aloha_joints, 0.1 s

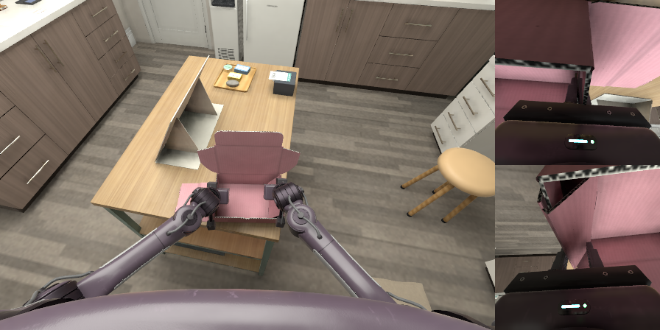R joints 3 14 -36 91 13 -56 27, 522 -94 853, 58 2 -82, 0 100 2, 34. L joints 8 25 -46 88 8 -50 44, 522 130 826, 61 -1 -79, 1 100 0, 2. Torso joints 861. Base. Camera 121 5 1563, 58 1 -81, 3 -100 0
[0.137, 0.444, -0.794, 1.540, 0.137, -0.869, 0.768, 0.02, 0.047, 0.250, -0.626, 1.592, 0.224, -0.969, 0.480, 0.31, 0.861, 0.000, 0.000, 0.000]

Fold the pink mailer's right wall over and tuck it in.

[0.136, 0.446, -0.812, 1.534, 0.160, -0.852, 0.764, 0.00, 0.028, 0.235, -0.561, 1.560, 0.154, -0.957, 0.491, 0.22, 0.860, 0.000, 0.000, 0.000]
